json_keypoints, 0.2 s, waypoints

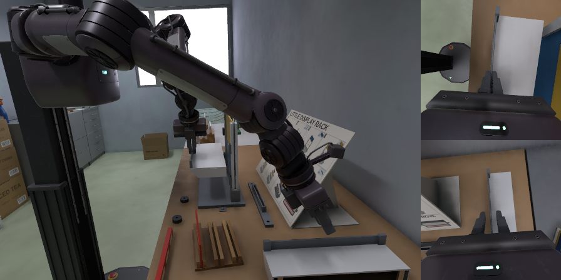R 700 -387 96, 49 0 -87, 0 -100 0, 24. L 400 -3 156, 0 33 -95, 100 -1 0, 3. Base. Camera 453 -821 416, 2 96 -26, 100 -3 -5
{"right": {"points": [641.1, -387.5, 201.2, 699.6, -365.3, 96.5, 699.6, -409.3, 96.4]}, "left": {"points": [399.1, -42.5, 269.6, 411.2, -3.5, 156.2, 387.9, -3.3, 156.2]}, "base": [0.0, 0.0, 0.000]}

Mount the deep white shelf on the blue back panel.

{"right": {"points": [641.2, -387.1, 201.3, 699.6, -365.3, 96.4, 699.6, -409.3, 96.5]}, "left": {"points": [407.4, -42.6, 268.8, 418.0, -3.4, 155.4, 398.0, -3.2, 155.4]}, "base": [0.3, 0.6, 0.000]}
